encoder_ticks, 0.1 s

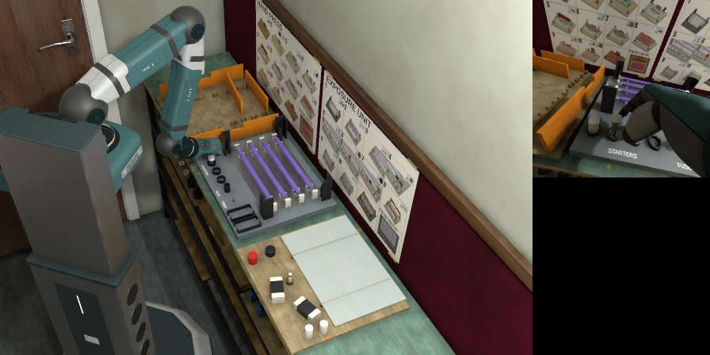R joints 29 67 136 -73 41, 423 -162 889, 47 19 -86, 49 -87 8, 7, tips 15 32 124, 15 63 126, 7 45 62. Torso joints 811. Base. Camera -989 -807 2225, 70 22 -68, 31 -95 0
2376,2808,3590,1221,2512,7,15,32,124,15,63,126,7,45,62,811,0,0,2048

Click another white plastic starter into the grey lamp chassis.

2382,2831,3588,1182,2601,0,16,41,122,17,53,123,7,45,62,811,0,0,2048
